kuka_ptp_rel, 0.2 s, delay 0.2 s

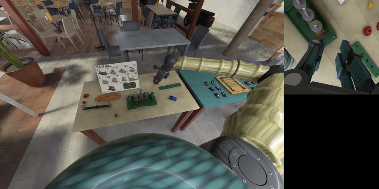R joints 91 72 82 122 78 66 20, 671 -324 277, 31 15 -94, 54 -84 4, 30. Torso joints 799. Base. Head -17 51. Camera 123 -23 842, 60 -18 -78, -29 -96 0

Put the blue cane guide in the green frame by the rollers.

PTP_REL {A1 -0.22, A2 -1.91, A3 -2.55, A4 -3.84, A5 1.10, A6 4.93, A7 -3.80}
GRIP(79.1)
